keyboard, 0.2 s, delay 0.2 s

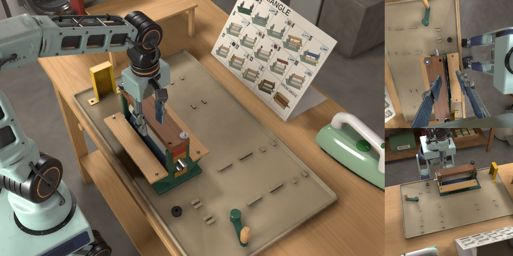R -101 856 777, 1 100 2, -73 2 -68, 45. Base. Camera 1112, 0 75 66, 100 0 0

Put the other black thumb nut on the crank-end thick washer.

> d19 f8 s39 q7
